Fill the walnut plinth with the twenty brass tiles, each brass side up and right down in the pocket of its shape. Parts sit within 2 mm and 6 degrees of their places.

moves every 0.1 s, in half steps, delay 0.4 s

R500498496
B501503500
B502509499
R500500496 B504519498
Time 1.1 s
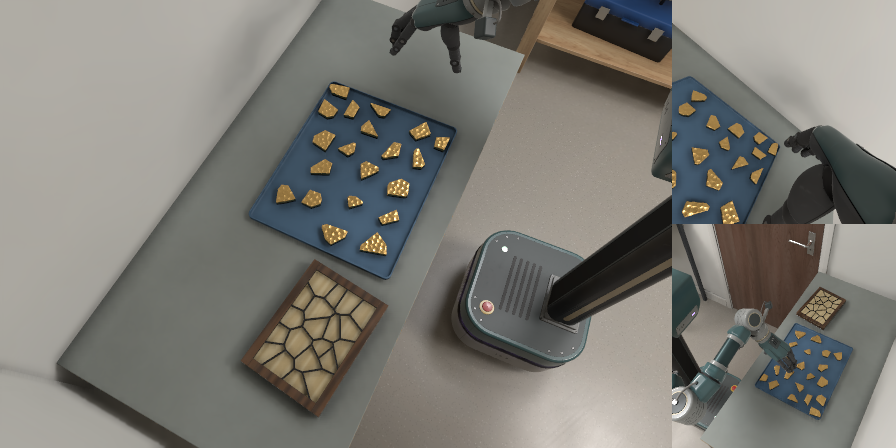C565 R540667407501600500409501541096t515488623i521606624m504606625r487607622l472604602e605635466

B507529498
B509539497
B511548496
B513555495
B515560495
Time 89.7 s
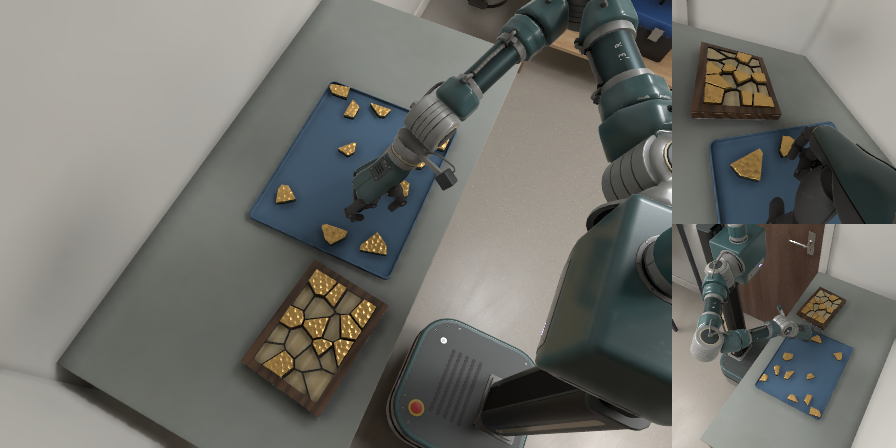C565 R520713353508598483408501462032t516514609i516579609m507544574r490540566l479539560e602634412

R553500576490432492500
R558506585490424490500
R560512589491420488500e470536499
R555520580495426488500e458532500
R545530564497440488500
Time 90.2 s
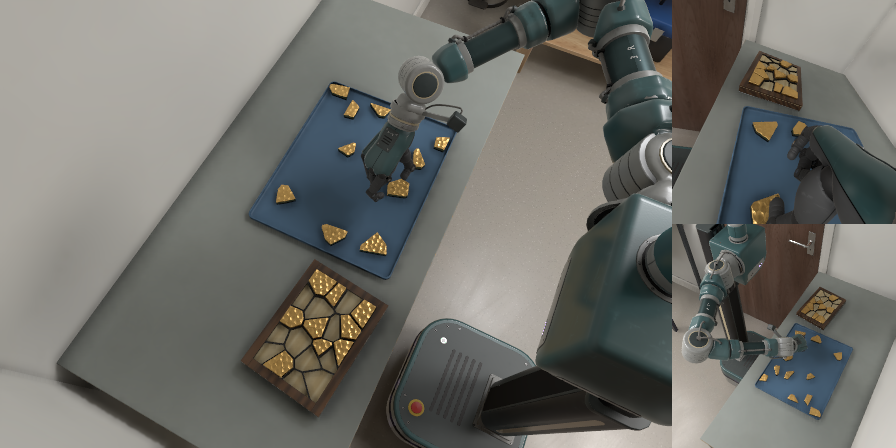C565 R530713369520596482433500426032t516514609i516579609m507544574r490540566l479539560e609640412

R532534543500458490500
R521534525500474492500
R512526511502486496500
R504514502
hold
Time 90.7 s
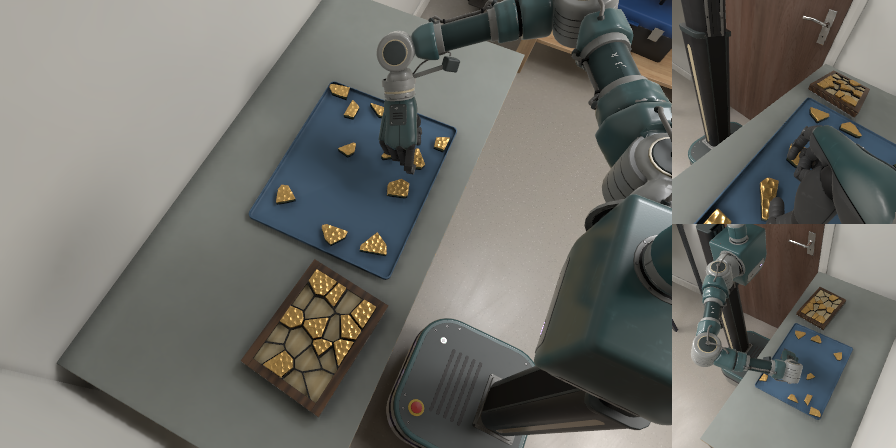C565 R543719389535593492482499402032t516514609i516579609m507544574r490540566l479539560e601646412

hold
hold
R500510498
R500520498t500502498i500497498
R502520496t500504498i500495498
Rt500504498
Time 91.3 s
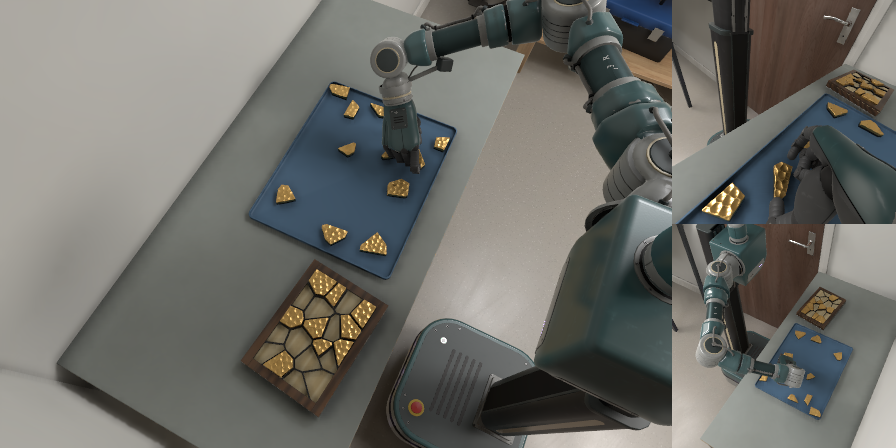C565 R544723390537593495488500401032t516514609i516579609m507544574r490540566l479539560e599647412

R500502496t500505499
R500500498t500501500
Rt501505499i501495499m500500498r500500498l500500498
Rt500508498i501491497m500500497r500500497l500500497
Rt500509498m500500497r500500497l501500497
Rt500509498i501490497m500500497r500500497l501501497
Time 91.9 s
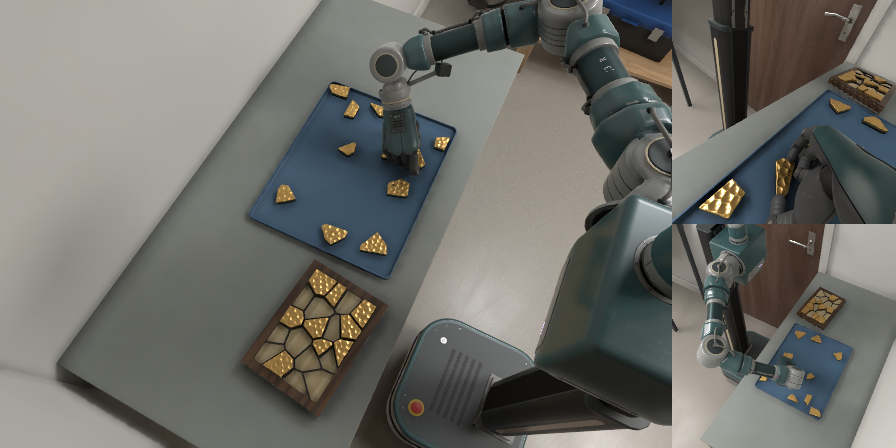C565 R544726390537593495488500401027t516518607i516576607m507544574r490540566l479539560e598648411

Rm500500497r500500497
R502496498m500500497l500500498
R502492498m500500497r500501497l500500498
R500486496
R500478494m500500497r500501497l500501498
R495472486
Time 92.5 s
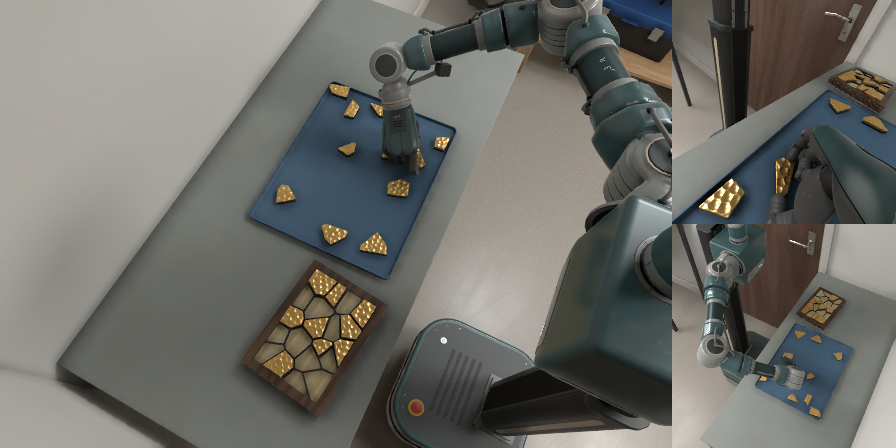C565 R544726390537593496488500401027t516518607i516576607m507544569r490540561l479540555e598648412

R489466476500502500500m500500497r500501498l500501498
R478464455500504500500
R469464435500506500500e482488499
R456472410500506500500m500501499r499501499l500501499e464492496
R447480392500508500500e450498494
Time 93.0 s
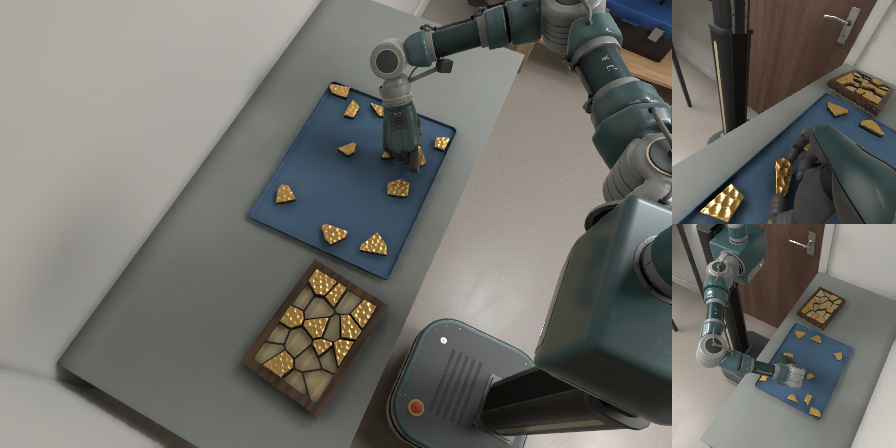C565 R543721389537593495488500401027t516518607i516576607m507544565r490541557l478541552e599647412

R443490379500510500500e442504491
R441494377500512502500e434508487
R441498377500510502500e429506483
R439498375498510500500e421508477
R439500375498510500500e417512470
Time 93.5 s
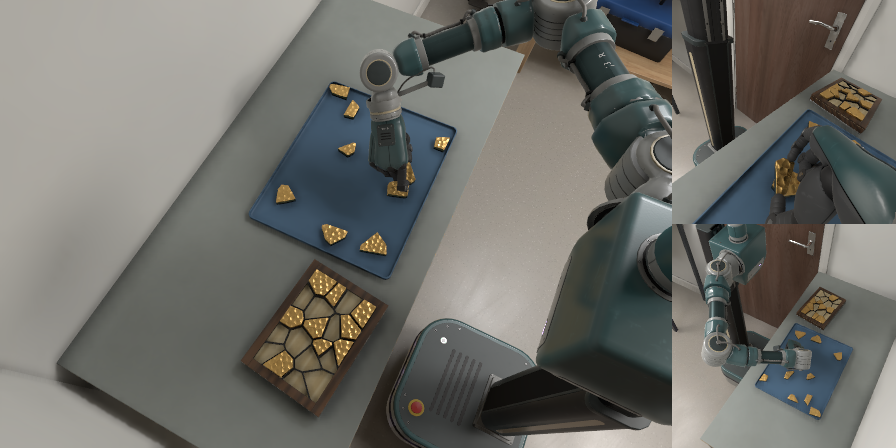C565 R535715372538592494484500401028t516518607i516576607m507545563r490542556l478542551e592645411

R439500375500512502500e415510464
R439500377500512502500e414506458
R439498377500510502500e412506450
R439500379500510502500e414506444
R443502383500510502500e421506440
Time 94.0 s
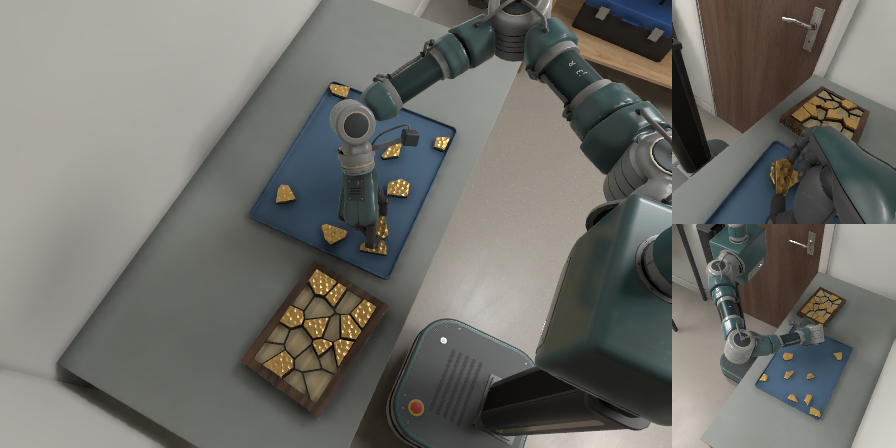C565 R518714338537592490474500403028t516518607i516576607m507545563r490543556l478542551e568647404

R450506400500510502500e434506445
R461506420500508502500e446508450
R474510445e466510464
R483510465500504500500e477508475
R493506482
